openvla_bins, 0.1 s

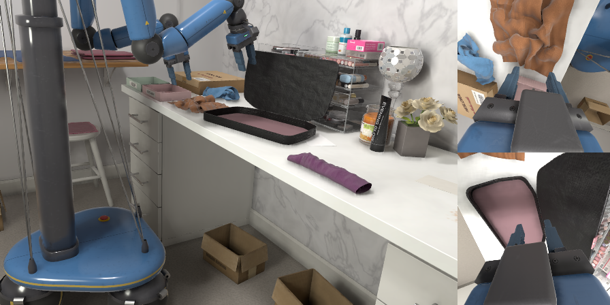R 64 -311 1434, 23 79 56, 70 -54 47, 44. L -194 -299 1667, 16 88 44, -83 36 -42, 58. Base. Camera 1126, 6 -94 -32

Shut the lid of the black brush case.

142 120 124 131 126 124 119 128 128 128 128 128 128 158 128 128 128
